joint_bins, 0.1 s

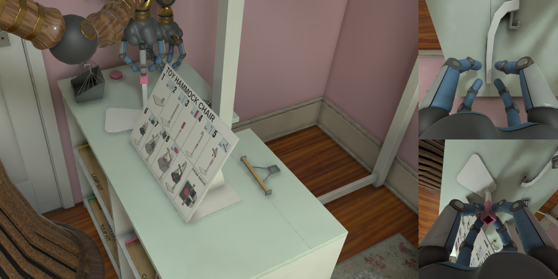R joints -36 46 -55 60 36 -90 72, 421 394 221, -1 0 -100, 99 16 -1, 30, tips 0 -25 178, 25 0 178, 0 25 178, -24 0 178. L joints -86 -41 89 69 44 -74 59, 465 685 67, 0 -1 -100, -24 -97 1, 48, tips 0 34 178, 34 0 179, 0 -34 178, -34 0 179. Torso joints 613. Base. Camera 645 -913 1038, 1 76 -65, 100 3 5

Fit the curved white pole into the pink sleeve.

128 128 128 128 128 128 128 54 128 128 128 128 128 128 128 128 128 128 128 128 128 128 128 128 128 128 128 63 128 128 128 128 128 128 128 128 128 128 128 128 128 128 128 128
